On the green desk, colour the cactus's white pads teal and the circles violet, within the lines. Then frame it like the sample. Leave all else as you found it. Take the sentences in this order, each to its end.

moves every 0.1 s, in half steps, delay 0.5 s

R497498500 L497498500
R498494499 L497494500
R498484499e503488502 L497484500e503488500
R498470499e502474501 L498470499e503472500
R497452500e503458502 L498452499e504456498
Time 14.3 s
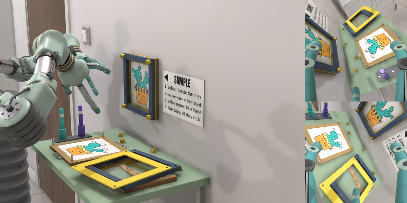C513 R450569593535566566592489462142t500418647i571541647m429541647e423568495 L436578684543556429413503450142t500582647i571459647m429459647e352576748

R496440499e505448504 L498440499e504446498
R496434499e506444505 L496434499e506442499
R497440500e506446505 L497440500e506446499
R497448500e505452504 L497448500e503452500
R497454500e502458504 L498454499e504456498
R498452499e500456503 L498452499e501454498
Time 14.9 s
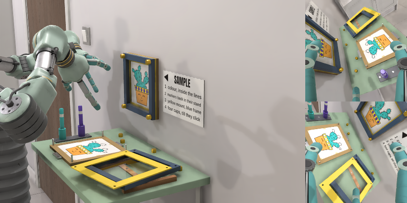C513 R450565593535566566592489462142t500418647i571541647m429541647e423564495 L436574684543556429413503450142t500582647i571459647m429459647e352572748

R498446499e500450503 L498446499e504448498
R498440499e502446501 L497440500e503444500
R496444499e502446501 L497444500e503446500
R496450499e502452501 L496448499e501450498
R497452500e502454501 L497452500e501452498
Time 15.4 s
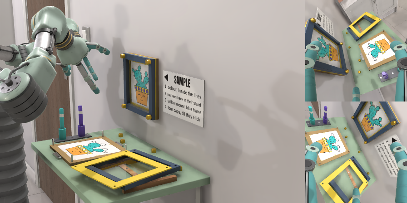C513 R450553593535566566592489462142t500418647i571541647m429541647e423552496 L436562684543556429413503450142t500582647i571459647m429459647e352561748

R498448499e502452504 L497448500e503450500
R498450499e502454501 L498452499e503454500
R497462500e498460499 L498462499e501460498
R497478500e496474499 L497478498e500476497
hold
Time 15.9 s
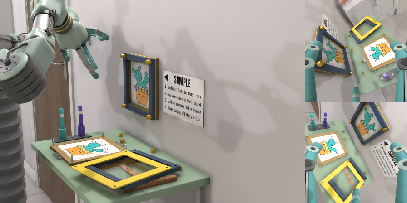C513 R450541593535566566592489462142t500418647i571541647m429541647e423541495 L436550684543556429413503450142t500582647i571459647m429459647e352549748

hold
L497498500
hold
hold
hold
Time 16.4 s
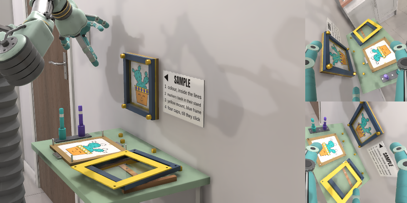C513 R450533593535566566592489462142t500418647i571541647m429541647e423531495 L436542684543556429413503450142t500582647i571459647m429459647e352540748

B500495502
B500485505
B500472510
B500460515
B500450519
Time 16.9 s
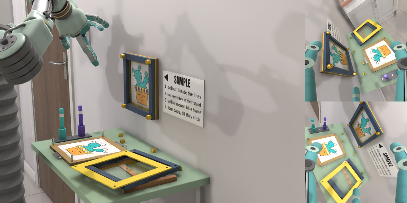C513 R450533593535566566592489462142t500418647i571541647m429541647e422531495 L436542684543556429413503450142t500582647i571459647m429459647e352539748

B500442521
B500438522
B500438523
B500440523
B500445521
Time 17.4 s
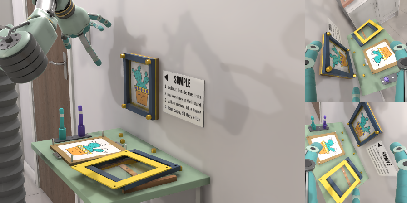C513 R453532589534566567593489464142t500418647i571541647m429541647e428531488 L437542679545555430415502448142t500582647i571459647m429459647e352539739

B500452518
L495498504 B500463514
B500474509
B500487504
hold
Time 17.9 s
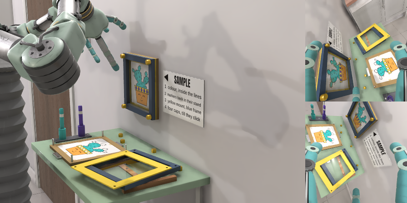C513 R467533568528566570595489472142t500418647i571541647m429541647e449531468 L444541657550556434419503441142t500582647i571459647m429459647e353539712

R493494507
hold
hold
hold
hold
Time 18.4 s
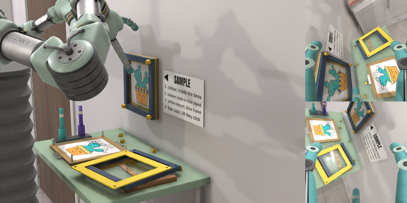C513 R475533557525566571596489476142t500418647i571541647m429541647e462531458 L448541645553556436422503438142t500582647i571459647m429459647e354539697

hold
hold
hold
R495500496496500505500t500502500i498499500m502499500 L491502506496500499500t500497500i498501500m502501500
R497504490493500510500t500511500i491495500m509495500 L488504506492498501500t500489500i490506500m510506500
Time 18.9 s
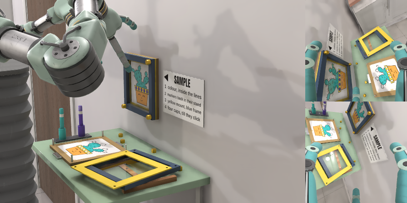C513 R474532559525566571596489476142t500418647i571541647m429541647e461531457 L447541647553556436422503438142t500582647i571459647m429459647e355539697

R498510479488502516500t500512500i490494500m510494500 L483510510484498501500t500488500i490506500m510506500
R498514472486502522500t500510499i491495499m509495499 L479512512482496502500t500490500i491505500m509505500
R499518460482504529500t500507499i491495499m509495499 L473518517474494501500t500495501i491505502m509505502
R500524453479504536500t500506500i490494500m510494500 L469522519470492503500t500504500i498501500m502501500
R500526448478506541500t500505500i489494500m511494500 L468524521466492503500t500502499
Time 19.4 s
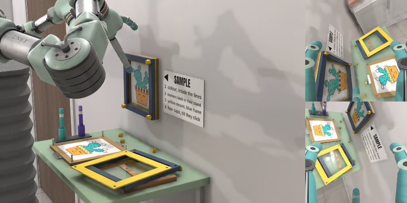C513 R474533558525566571597490476142t500419647i570541647m430541647e462530457 L448541646553555435421502438142t500581647i571459647m430459647e355540697

R499528447480506542500t500506500i489494500m511494500 L469524519466492503500t500499499
R497530446482506542500t500507500i490494500m510494500 L472522519466490503500t500492501i491505501m509505501
R497530446484508543500t500508500i490494500m510494500 L474520516466490503500t500479501i474515499m526515499
R496532448487510545500t500509500i490494500m510494500 L476520512466488503500t500499500i502499499m498499499
R494532451490512545500t500509500i490494500m510494500 L479520512468488504500t500506499
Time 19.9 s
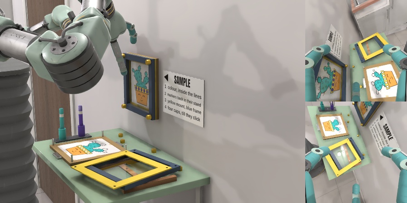C513 R474537552513577562597504474111t500435646i554531646m446531646e460527455 L443545649554546430424491436117t500569648i557467648m443467648e346545696

R493534455493514544500t500509500i496497500m504497500 L482518512468486504500
R492534460496514544500t500512500i496498500m504498500 L485518511468486504500
R495532466498516543500t500512500 L487516508468486504500
R494532474501518543500t500507499i488493497m512493497 L488516506468486504500
R495532479502522541500t500502500i499499500m501499500 L491514506469484505500
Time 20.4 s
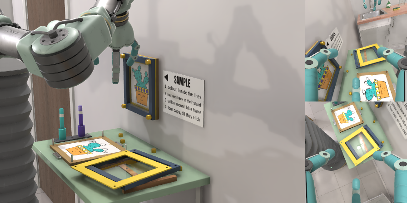C513 R474544540489585552589531467080t500446646i539522647m461522647e457525451 L438550653559528424429473435089t500557648i543475648m457475648e335553693

R495532484504524542500t500501500 L492516504469484505500
R495532489505524541500 L495514504469482505500
R496530495506526539500 L496514505469482505500
R497530500509528536500i501501500m499501500 L499512504469482505500
R499530504510530534500 L500514503471482506500
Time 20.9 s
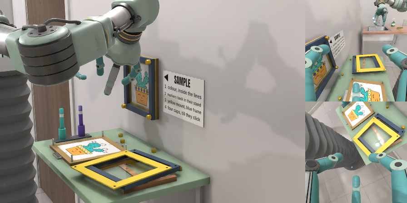C513 R472551532467579552570558457056t500462646i530518646m470518646e452523446 L435553656566512426437455437118t500567647i558467646m442467646e328560689

R500530510510530534500 L502512501471482506500
R503528512510530534500 L502512501471480506500
R504526515510532534500 L503512502471480506500
R504526518511532533500 L506514502473480507500
R506526522509534531500 L507514500473480507500
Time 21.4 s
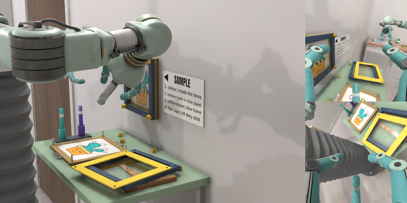C513 R472558530456564563540577450057t500463646i532518647m468518647e448522443 L435557657575498434447438442118t500567647i558467646m442467646e322567683

R507524525509534531500 L509512501473480507500
R510524527509534531500 L509512501471480509500
R509522529511534530500 L510514503471480509500
R511524530509536529500 L510514503473480510500
R512522531509536529500 L512516501473480510500
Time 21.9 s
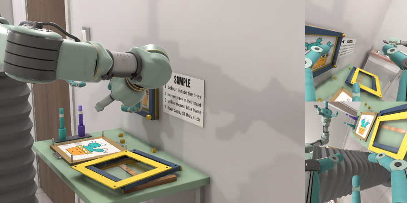C513 R473564533457548576510586450058t500463646i532519647m468519647e446522442 L436559658583490446458425449118t500567647i558467646m442467646e318573676

R514522532508536530500 L513516502473482513500
R512520531507534527500 L512516501475482511500
R508514523503524520500 L509510501481488509500
hold
R499498502500504503500
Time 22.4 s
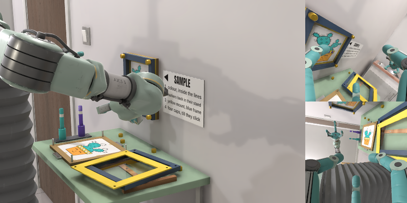C513 R476570540470532590474588460058t500463646i532519647m468519647e445526442 L439563659592486463471412462118t500567647i558467646m442467646e315577672

hold
hold
R497498500
hold
hold
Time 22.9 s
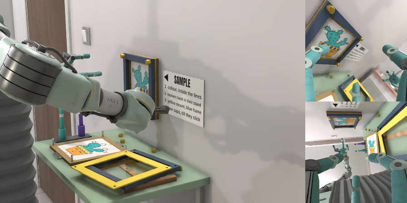C513 R479574545484524596452583472058t500463646i532519647m468519647e444531442 L442566659596488475481405474118t500567647i558467646m442467646e315577672

hold
hold
R496494499
R493494500 L496496499
hold
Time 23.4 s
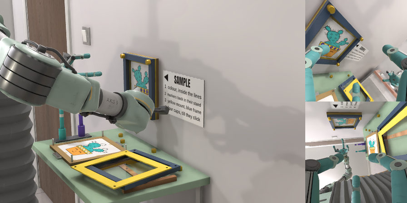C513 R479574545485524596451583472058t500463646i532519647m468519647e444531442 L442566659596488476482405475118t500567647i558467646m442467646e315577672

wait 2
R505504511503512510500 L503504502492494504500
R511512523505524521500 L510512503483488510500
R515520533506534529500 L516516502475484514500
R517520535505536531500 L516518502474482516500
R517520535503536530500 L513520502473482517500
R518518533503536530500 L513522502474484518500
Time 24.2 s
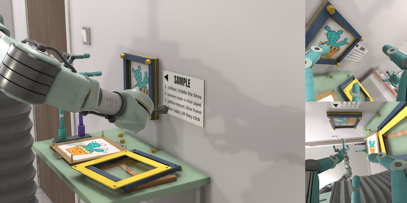C513 R479573546485524596451583472058t500463646i532519647m468519647e444530442 L442566659596488476482405475118t500567647i558467646m442467646e315577672

R518518533502536531500 L512522501476484522500
R519518531502536531500 L510522503478486524500
R518516530499536532500 L509520501481486526500
R519514528499536532500 L507520500481486526500
R518512526498536530500 L505518496484486528500
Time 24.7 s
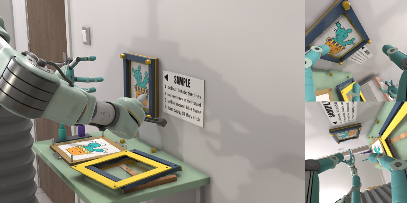C513 R483577552502519598432572488058t500463646i532519647m468519647e442537443 L445570660599494488493401489118t500567647i558467646m442467646e317572678

R518512523497534532500 L501518496483488530500
R518510520494534533500 L497516493485488531500
R515510516494534533500 L496514492487488532500
R514508515493532534500 L493514490489490532500
R513508512491532533500 L491514489491490533500
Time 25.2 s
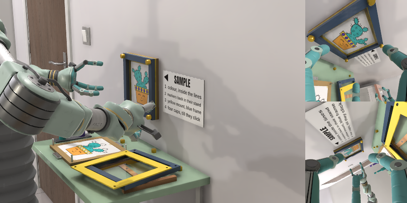C513 R488582559524521595416554509058t500463646i532519647m468519647e442545445 L448575661599511498511401505118t500567647i558467646m442467646e324563686

R513506509488532533500 L489514487491490533500
R511508505488530533500 L489512487491490533500
R508506503485530534500 L488512489493492534500
R504508501485528534500 L487510488493492534500
R500508497483528534500 L485510487494492535500
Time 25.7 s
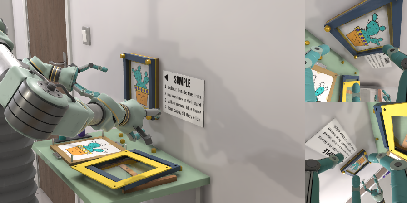C513 R493585563540531586411535528058t500463646i532519647m468519647e445548449 L448580660595531505530406517118t500567647i558467646m442467646e331557690

R497508493483528534500 L483510485494492535500
R493510490481528533500 L482510487495494534500
R491510489481528533500 L483510485497494535500
R488512486479528532500 L482510487497492535500
R486510485477528532500 L483510485497492535500
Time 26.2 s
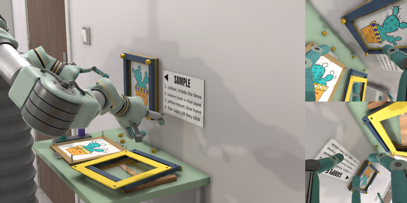C513 R496588564548551571414513549058t500463646i532519647m468519647e451549454 L446584657582556509552419526118t500567647i558467646m442467646e340554693

R483510483477526532500 L481510486497492535500
R483510483475526531500 L480508483499494536500
R481512482476528530500 L479506485499494536500
R478510482474528528500 L480506483501494536500
R478508482477526525500 L481504486502494531500
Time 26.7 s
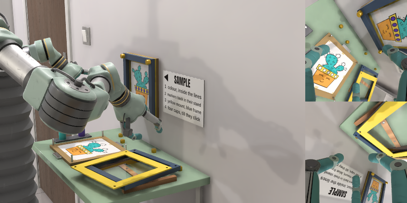C513 R495591562546571553424500565058t500463646i532519647m468519647e457550461 L442587655565576511570436532118t500567647i558467646m442467646e351551693

R481506486479520522500 L483504485503494527500
R484506488484516515500 L485502489500494520500
R487504493487512511500 L487502491501496516500
hold
hold
